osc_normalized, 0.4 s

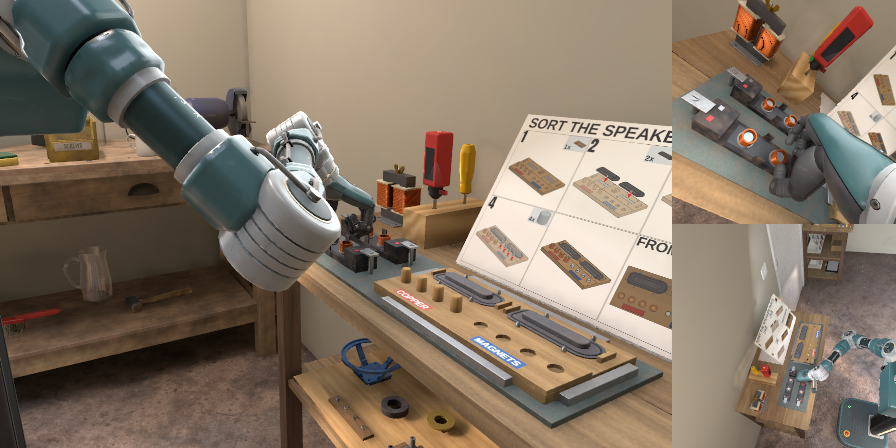R 501 -44 38, 1 0 -100, 100 0 1, 19, tips 17 23 106, 17 71 108, 7 43 74, -10 40 66, -21 39 60. Base. Camera 58 -802 334, 46 84 -28, 88 -48 0

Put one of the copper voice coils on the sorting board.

[0.002, -0.001, -0.066, 0.000, 0.000, 0.000, 0.75, 0.000, 0.031, 0.000, 0.001, -0.031, -0.001, 0.000, 0.000, 0.000, 0.000, 0.000, 0.000, 0.000, 0.000, 0.000, 0.000, 0.000, 0.000]
